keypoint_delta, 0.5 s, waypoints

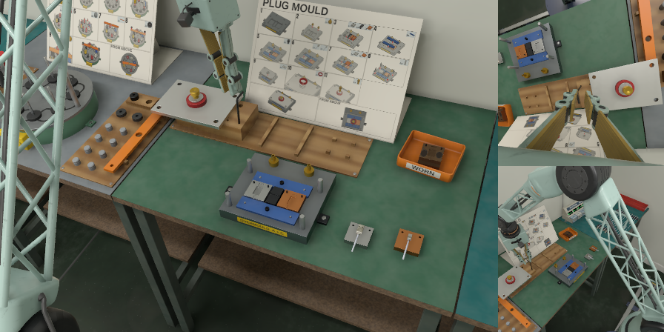R -114 732 999, 14 98 -11, -69 18 71, 20. Base. Camera 1672, -7 72 70, 100 9 0

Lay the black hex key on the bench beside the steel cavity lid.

R449520522536475464575486482 B500500500
